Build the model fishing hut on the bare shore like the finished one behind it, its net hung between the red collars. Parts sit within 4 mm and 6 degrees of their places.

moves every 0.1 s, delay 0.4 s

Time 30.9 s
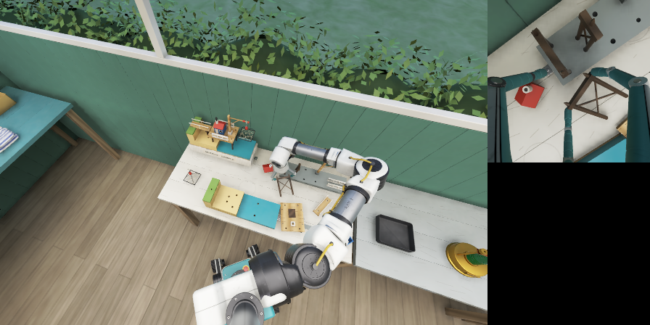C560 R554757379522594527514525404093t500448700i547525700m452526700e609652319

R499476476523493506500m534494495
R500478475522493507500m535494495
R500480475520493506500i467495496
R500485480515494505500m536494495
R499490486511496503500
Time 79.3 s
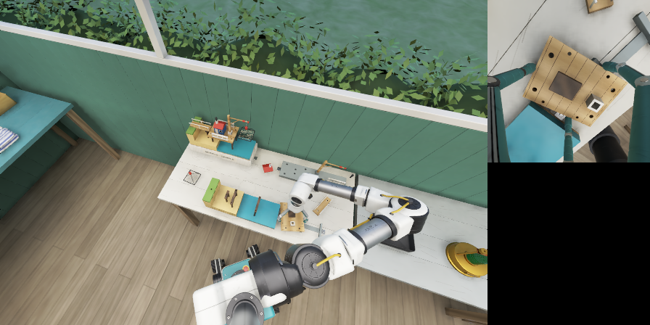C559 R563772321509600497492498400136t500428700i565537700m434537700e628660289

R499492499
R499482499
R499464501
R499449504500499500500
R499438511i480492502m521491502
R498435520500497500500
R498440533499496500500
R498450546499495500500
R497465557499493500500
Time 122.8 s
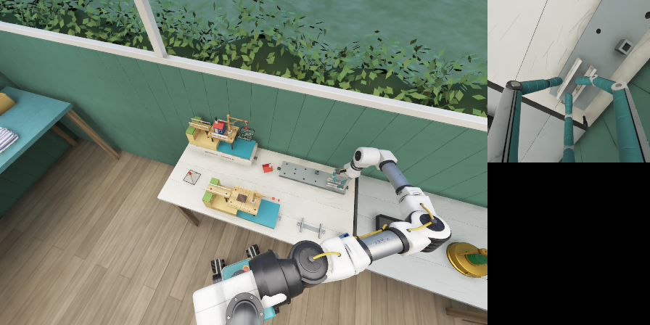C559 R632756361500600500532500595028t500480699i518510700m482510699e632656275

R499512499
R499506499500500500500
hold
hold
hold
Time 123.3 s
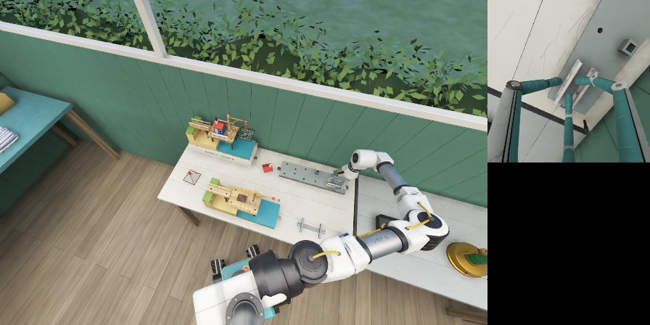C559 R632761361501600501532499595028t500480699i518510700m482510699e631656276

Rt500502500i497498500m502499500
Rt500505500i495497500m504498500
hold
Rt500505500i495497500m504498500
Rt500505500i495497500m504498500
Rt500505500i495497500m504498500
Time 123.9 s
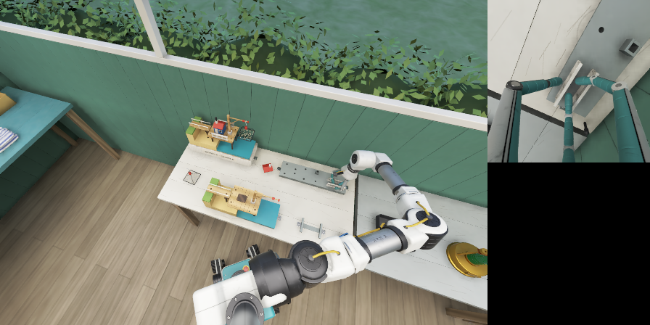C559 R632762361501600500532499595025t500481699i516509700m483510699e631656277

Rt500505500i495497500m504498500
Rt500499500i499499500m504498500
Rt500499500m504497500
Rm504497500
Rm504497500
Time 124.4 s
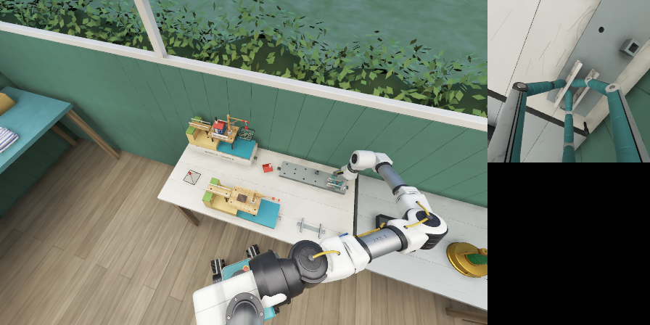C559 R632762361501600500532499595009t500489700i509506700m490506699e631656277

Rt500503499i497498499m502498499
Rt500508498i492495497m506496497
Rt500512496i487492495m510493495
Rt500512495i487492494m512491494
Ri489492494
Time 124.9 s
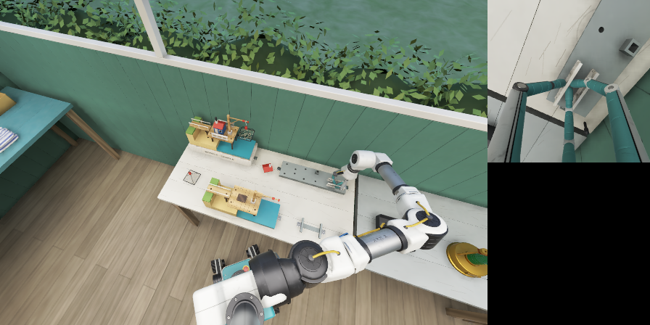C559 R632762361501600500532499595006t500487700i508505700m495504700e631656277

Rt500510496i488492494m512492494
hold
hold
R499492498
R499484498
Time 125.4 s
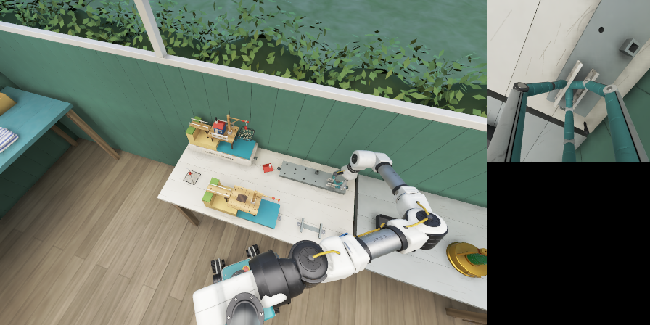C559 R632762361501600500532499595002t500490699i505504699m496504699e631656277

R499475498
R497469499
R487460499
R475454499
R457456499
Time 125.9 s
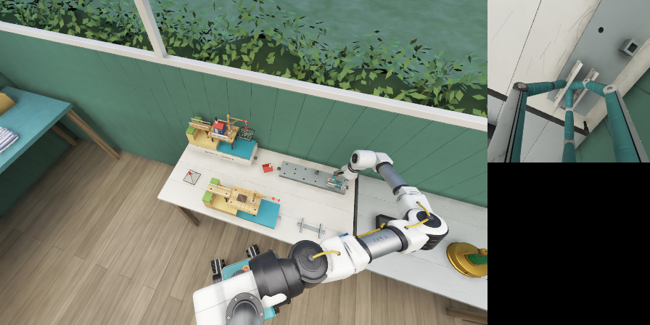C560 R632760361501600500532499595002t500490699i505504699m496504699e632656275

R442464499
R431474500
R426481500
R425485499
R424486499
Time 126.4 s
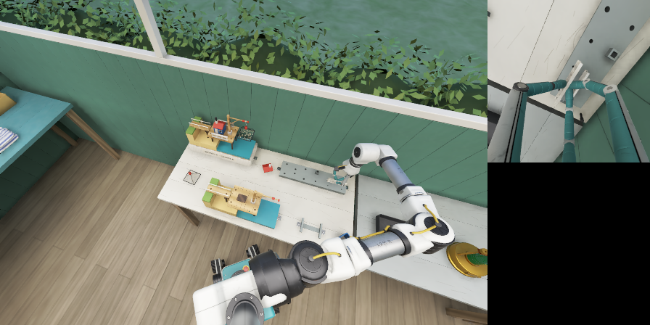C559 R623745361501600501532499595002t500490699i505504699m496504699e632654273

R424486499
R424486500
R424486499499500501500
R424486499
R424486499e481503543
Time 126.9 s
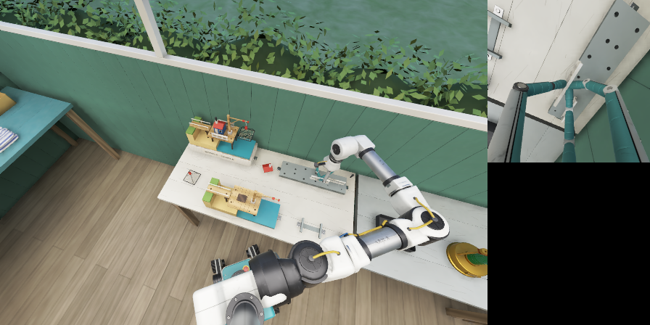C559 R595738362501600501532499595002t500490699i505504699m496504699e630655282

R424486499e477501545
R424486499e474498546
R424486499
R425486499
R425486499
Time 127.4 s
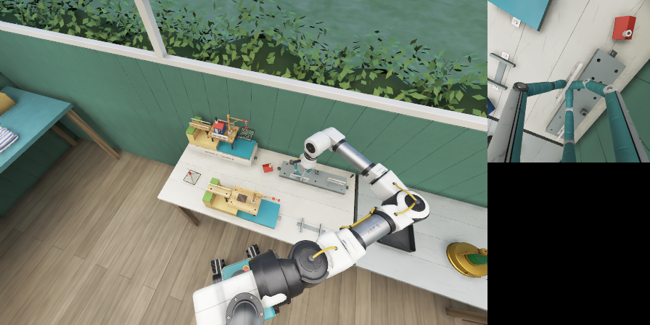C560 R565733362501600500532500595002t500490699i505504699m496504699e623657299

R424486500500499501500
R424486499
R424487496
R425487492e449497540
R427488483e450494535
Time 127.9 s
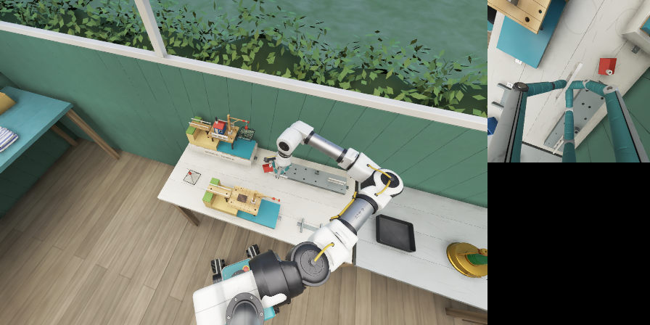C560 R536728363500600500532500595002t500490699i505504699m496504699e609656319

R431489473
R437491460
R445494449
R456497440
R466499433
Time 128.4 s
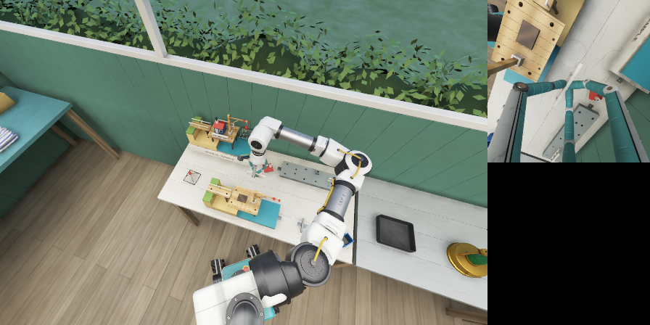C560 R506723360500600499532500595002t500490699i505504699m496504699e588654335

R475501428
R483503428e479501508
R499508436e491502502
R514513448
R526517469
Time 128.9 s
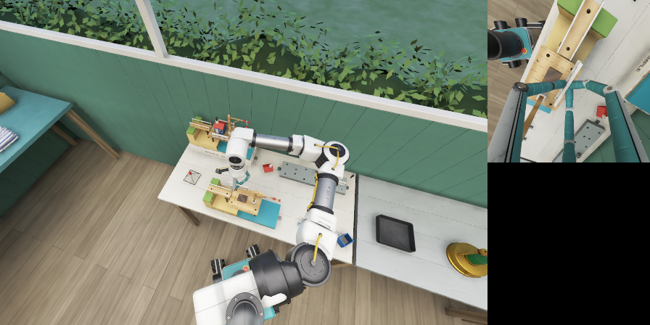C560 R487722340500600500532500595002t500490699i505504699m496504699e574654342

R529520488
R523520502
R514519507
R506513505
hold
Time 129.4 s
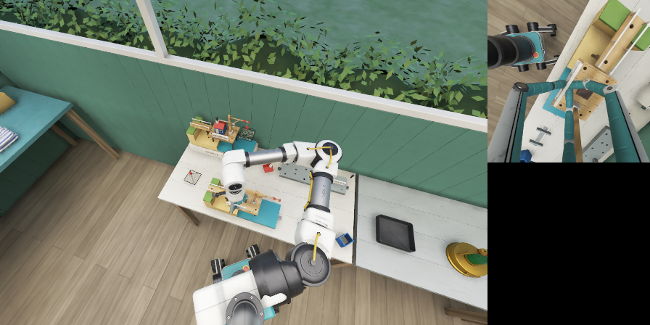C559 R490727319499600500532500595002t500490699i505504699m496504699e577657342

R500502500500500499500
hold
hold
hold
hold
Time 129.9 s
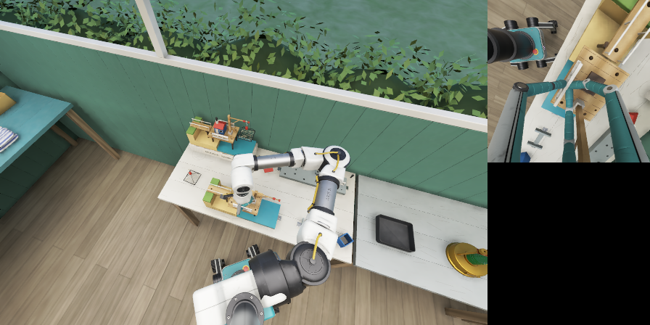C560 R494733321499600500532501595002t500490699i505504699m496504699e581660339

R499499499
R498501500
R498503501500501499500
R499505500
R499506500t500510497m512491494
R499507499
R499507499
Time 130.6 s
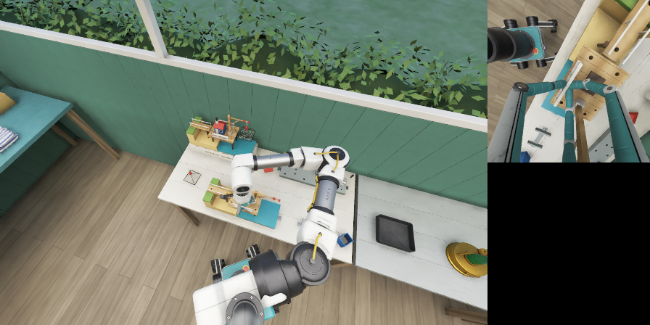C560 R494733321500600500532500595002t500490699i505504699m496504699e580660340

hold
R500503498
hold
hold
R499499499
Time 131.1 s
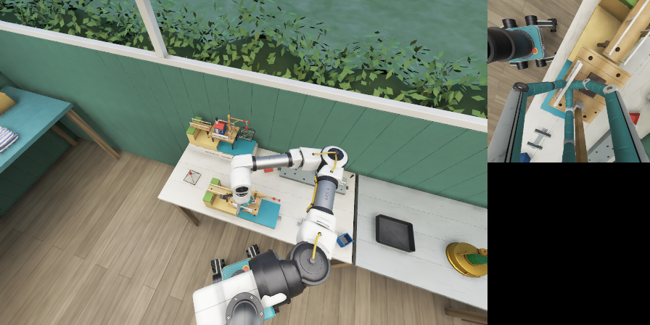C560 R494736322501600499532500595002t500489699i505504699m496504699e580661340

hold
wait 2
Rt500507498i492495497m508494497
Rt500502499i498499499m502499499
Rt500499500i501500500m499500500
Rt500499500i501500500m499500500
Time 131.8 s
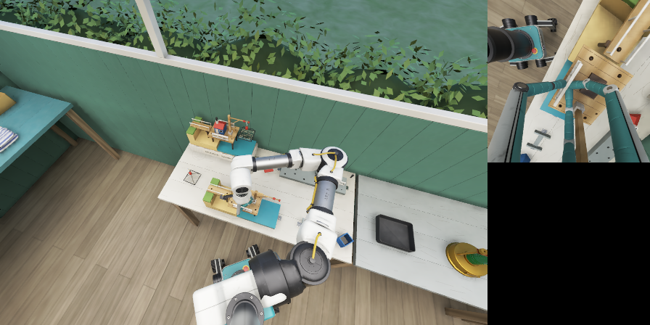C560 R494737322501600499532500595003t500489699i505504699m495504699e580662340

Rt500498500i502501500m498501500
Rt500498500i502501500m498501500
Rt500493500i508504500m492504500
Rt500494500i508504500m492504500
Rt500498500m493503500
Ri503501500
hold
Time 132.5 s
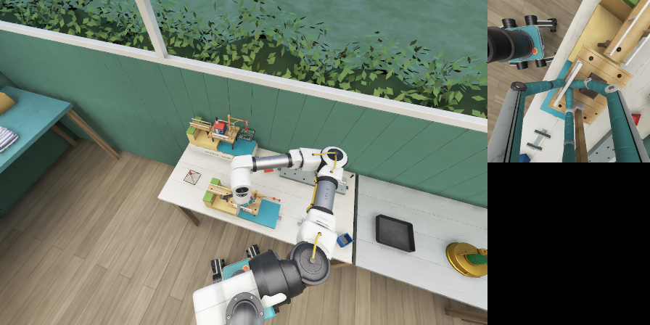C560 R494737322501600499532500595013t500484699i509506699m491506699e580662340

hold
R496492499t500498500i502501500m498501500
R492484500
R481478503
R473477509
R477480526
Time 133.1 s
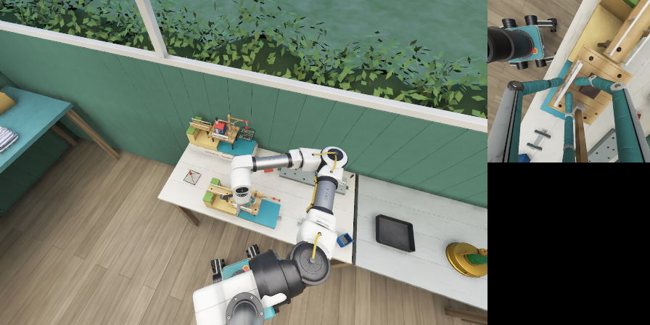C560 R494736322501600499532500595025t500481699i516510699m484510699e580661340

R491484543
R512490555501503500500e524493491
R530494559501506501500e540495483
R544498555501512501500e546497478
R551500549501517500500e548499475
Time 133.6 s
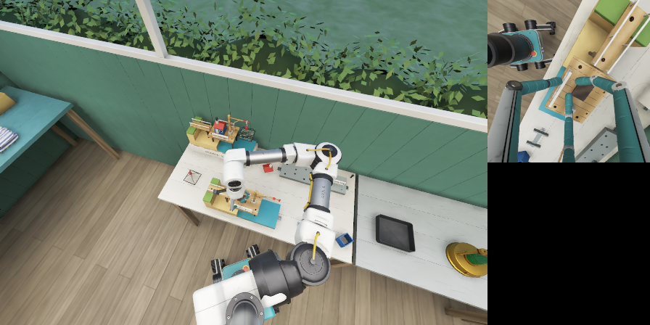C560 R488729329501600499532500595027t500480699i517510699m482510699e574658343

R553502540501521500500
R551502532501523499500
R548503523500524499500
R545503516500525499500
R543504511501525500500
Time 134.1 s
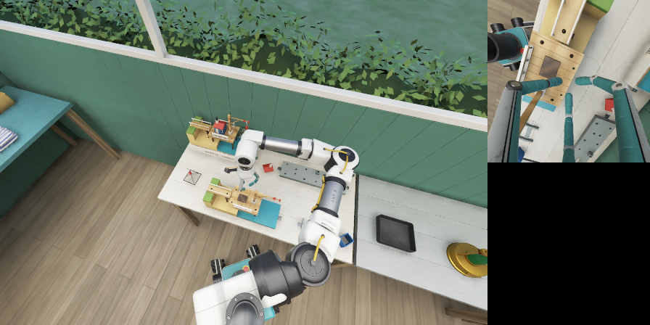C560 R503727350500600500547500588028t500480699i517510699m482510699e590656335

R541504508501525500500
R539504505501525500500
R538503504500526499500
R537503503500526499500
R538503503500526499500
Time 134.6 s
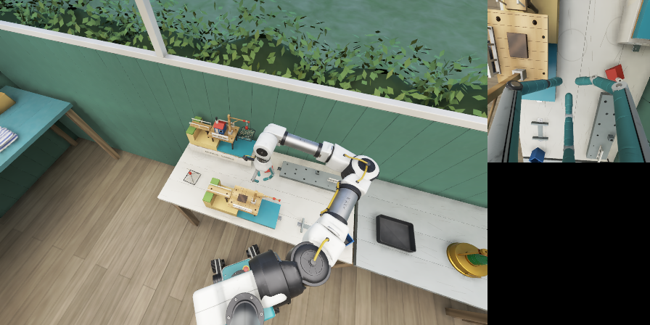C560 R521729357500600500574500567028t500480699i517510699m482510699e603657324

R538504502501525500500
R538504502501525500500
R537504502501525500500
R537504502500526500500
R538504502500526499500
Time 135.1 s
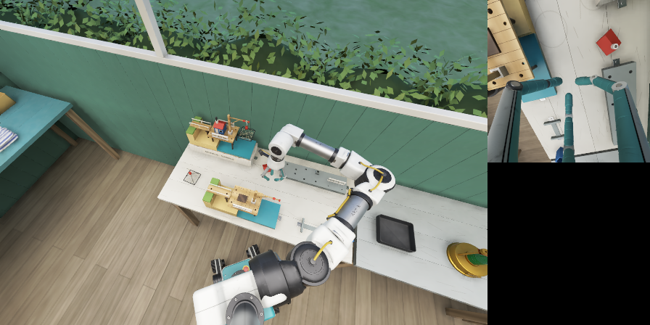C560 R536731359501600499593500537028t500480699i517510699m482510699e612657315

R538504502500526499500
R538504502500525499500
R535503502500524500500
R526502501500518500500
hold
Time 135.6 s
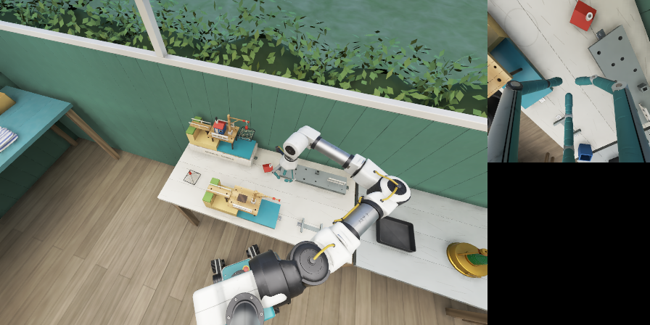C560 R552733360501600500600499503028t500480699i517510699m482510699e620657305

hold
hold
hold
R511500500501508500500
R523501501501515500500
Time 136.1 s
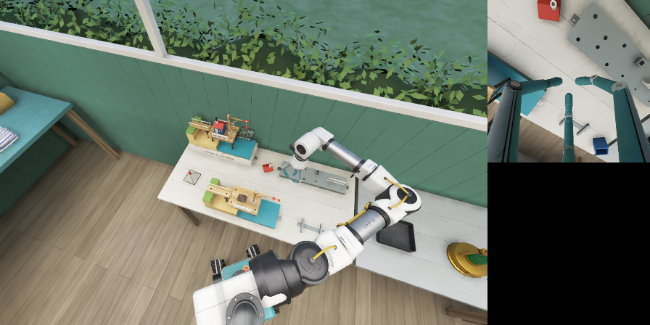C560 R561734361500600499598500480028t500480699i517510699m482510699e623657299

R533503502501522500500
R537503502500524500500
R538504502500526500500
R537504502500526500500
R538504502500526499500
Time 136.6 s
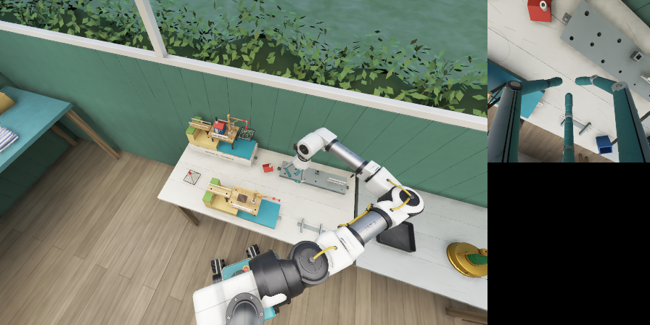C560 R567735362500600500595500468028t500480699i517510699m482510699e625657295

R538503502500525499500
R538503503500525499500
R538503503501525500500
R538504502501526500500
R538504502501526500500
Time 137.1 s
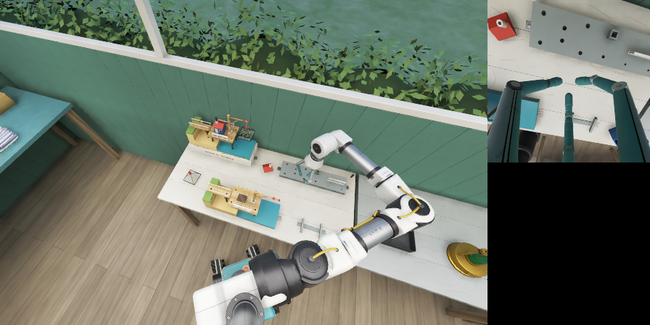C559 R582737363500600499578499437028t500480699i517510699m482510699e628656288

R537503502500526500500
R537503502500525499500
R538503502500525499500
R538504502500525499500
R538504502500526500500
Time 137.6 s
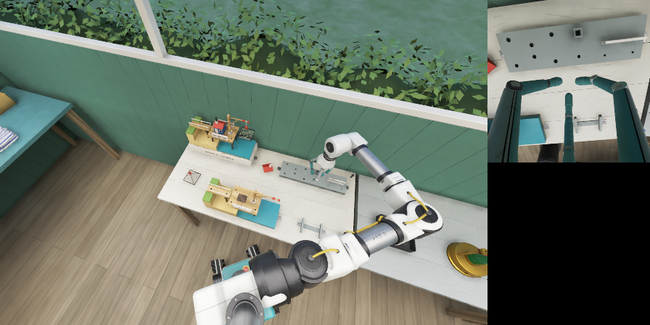C559 R597739365500600500551500414028t500480699i517510699m482510699e630655282

R538504502500526500500
R538503502501526500500
R537504502501525499500
R537506502501525499500
R537510502500525499500
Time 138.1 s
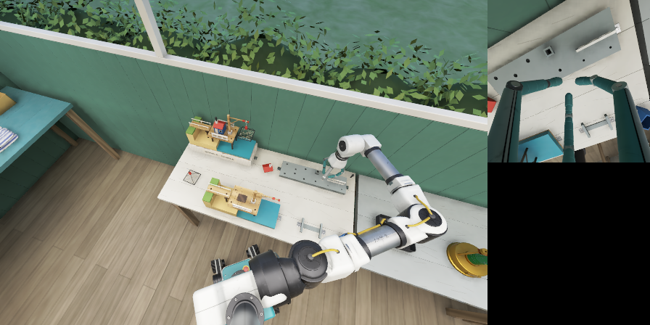C560 R612741366500600499519499402028t500480699i517510699m482510699e631654280

R537519502500525500500
R534527502500523500500
R525530501500517500500
R515527500501511499500
R507518499
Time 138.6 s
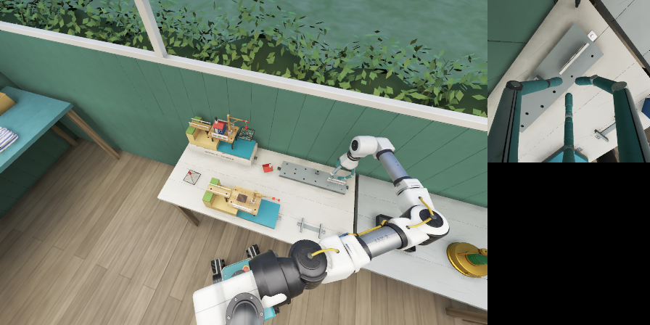C559 R627745367500600500484500401028t500480699i517510699m482510699e631654279

R502509499
hold
R499500499500500500500
hold
hold
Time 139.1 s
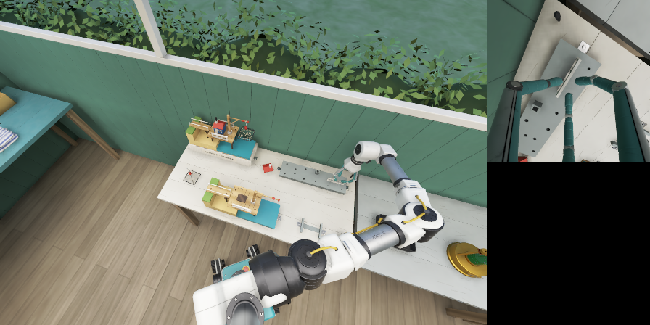C560 R634755368500600500468500405028t500480699i517510699m482510699e630655281

R499505498
R499511498
R499516498
R499517498
R499512498
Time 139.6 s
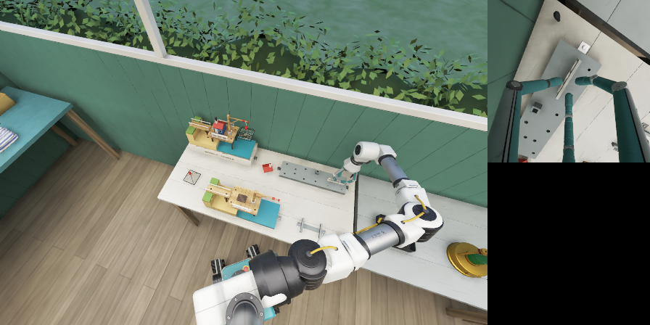C560 R634756368500600500468500405028t500480699i517510699m482510699e630656282

hold
hold
hold
R499499499
hold
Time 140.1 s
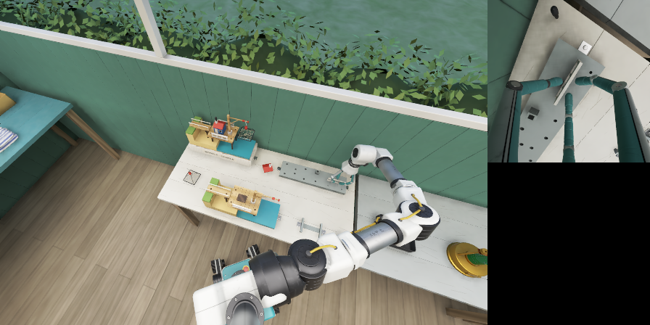C560 R634762367500600500468500405028t500480699i517510699m482510699e629656283

Rt500502500i498499500m502499500
Rt500505500i496498500m504498500
Rm504498500
Rt500505500i497498500m504498500
Rt500505500i497498500m504498500
Rt500505500i497498500m504498500
Rt500505500i497498500m504497500
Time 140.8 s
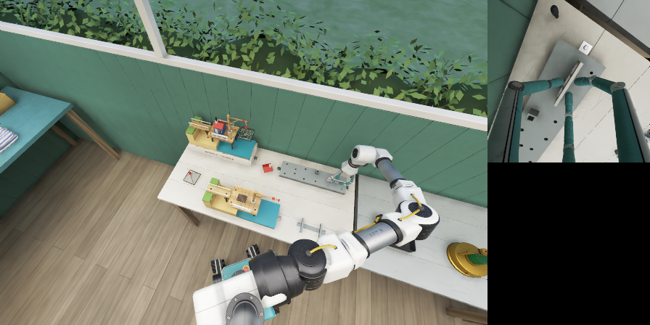C560 R634762368500600500468500405020t500484699i514509699m486509699e629657284

Rt500505500i496498500m504497500
Rt500499500i496497500m499500500
Ri496497500
Ri496496500
Rt500506499i498498499m504497499
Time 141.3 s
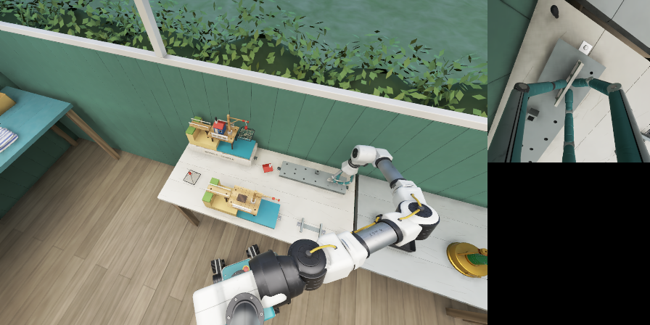C560 R634762368500600500468500405009t500490700i510507700m491506700e629657284

Rt500510497i494496497m510494497
Rt500513495i489492494m514492494
Rt500512495i489491494m510492495
Ri490490495
Rm507491496
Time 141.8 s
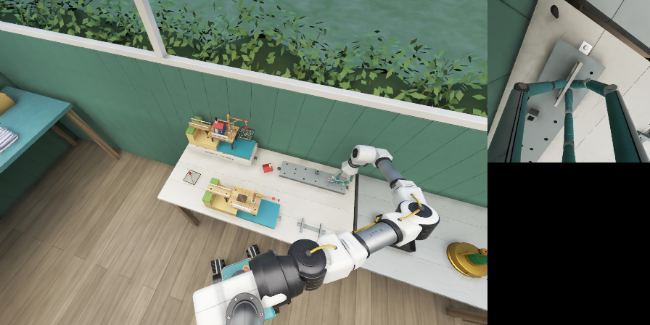C560 R634762368500600500468500405005t500490700i506505699m493505699e629657283

Ri491490495
hold
hold
R499491498t500511496i492490495m506491496
R499484498
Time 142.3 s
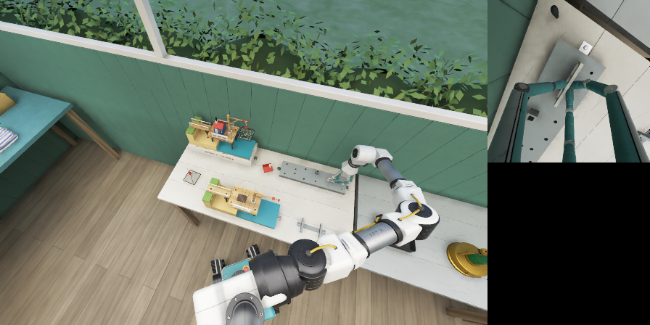C560 R634762368500600500468500405002t500491699i505505699m495505698e629657283

R498475499
R497468499
R490457497i493490496m505492497
R481449495
R465446493
R452450490
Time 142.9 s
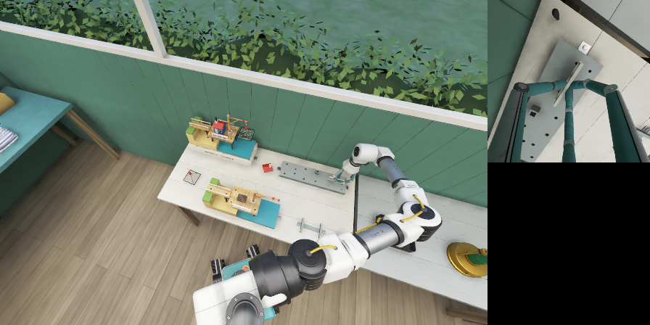C560 R634756368500600500468500405002t500490699i505504698m495504698e630655282

R440458488499500500500
R433466487t500512496i494489496m504491498
R429473486
R426479486
R425485485
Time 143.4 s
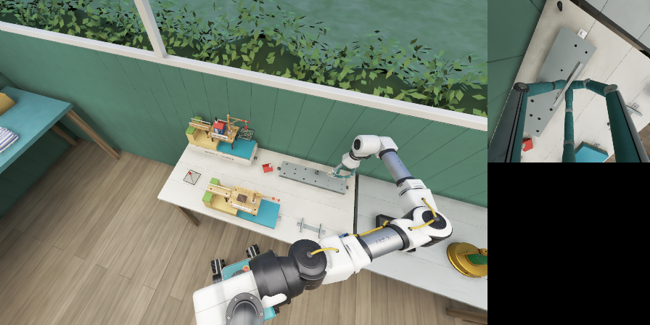C559 R620737365500600500468500405002t500490699i505504698m495504698e631652277

R425488485
R424491485
R425492485
R424493485
R424494485
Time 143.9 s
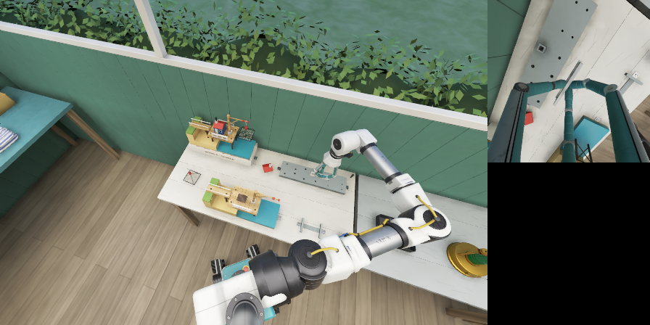C559 R592729361501600500468500405002t500490699i505503698m494503698e630653281

R424494485t500513495i495490496m503491497e483510539
R424495485e479508543
R424495485
R424495485
R424496485
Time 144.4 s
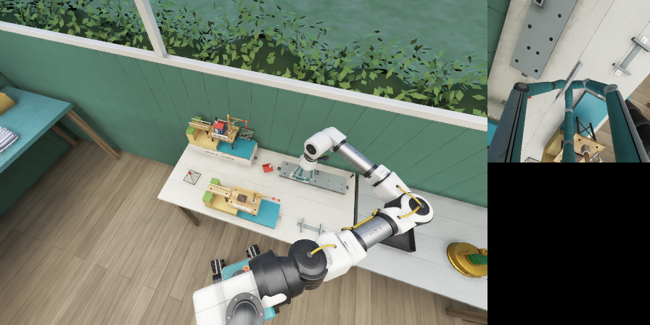C560 R562727355501600500468500405002t500490699i505503698m494503698e625657294

R424497485
R424498485
R425500485
R426504485
R432508486
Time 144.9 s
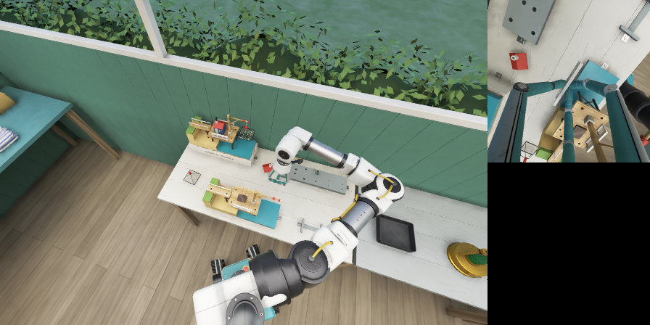C560 R533726350501600500468500405002t500489699i505503698m494503698e612660314

R449514489
R468517492e477506514
R485513495e493504504
R495507497501500501500
hold
